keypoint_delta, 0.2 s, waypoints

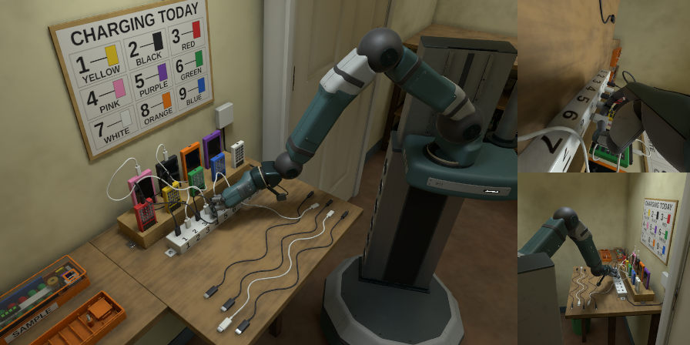R -125 695 825, -73 53 43, -54 -6 -84, 4, tips 17 32 107, 21 57 110, 7 45 63. Base. Camera 749, 0 59 81, 100 0 0

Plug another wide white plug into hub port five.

R501505501497500496502501504t502519488i502478483m500499500 B500500500
